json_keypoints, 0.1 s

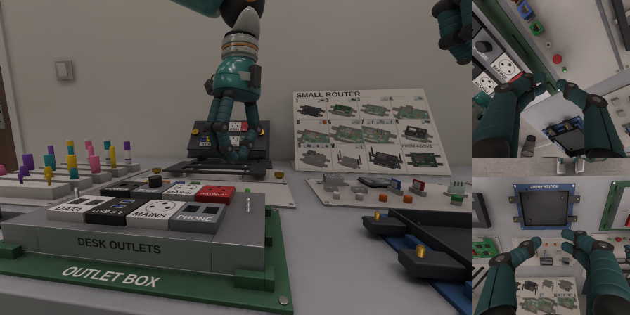R 414 -231 216, 0 0 -100, 0 100 0, 30, tips 0 -24 146, 12 23 147, -12 23 147. L 510 46 91, -4 3 -100, 76 -64 -6, 16, tips 0 17 146, 12 -16 146, -12 -16 147. Base. Camera 184 10 133, 98 11 -16, 11 -99 0
{"right": {"points": [413.7, -230.9, 335.7, 413.7, -256.0, 215.7, 413.8, -205.6, 215.8], "thumb": [0.0, -24.1, 145.6], "index": [11.5, 23.5, 146.7], "middle": [-11.5, 23.5, 146.7]}, "left": {"points": [515.3, 41.6, 211.2, 523.6, 34.1, 90.4, 496.3, 57.2, 92.4], "thumb": [0.0, 16.9, 145.9], "index": [11.5, -16.1, 146.3], "middle": [-11.5, -15.9, 146.8]}, "base": [0.0, 0.0, 0.000]}

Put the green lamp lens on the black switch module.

{"right": {"points": [413.8, -230.8, 335.8, 413.8, -256.0, 215.7, 413.9, -205.3, 215.8], "thumb": [0.0, -24.3, 145.6], "index": [11.5, 23.0, 147.0], "middle": [-11.5, 23.0, 147.0]}, "left": {"points": [528.5, 23.1, 192.5, 539.3, 18.8, 71.7, 506.0, 31.8, 73.6], "index": [11.5, -16.3, 146.2], "middle": [-11.5, -16.6, 146.4]}, "base": [-0.1, 0.1, 0.000]}
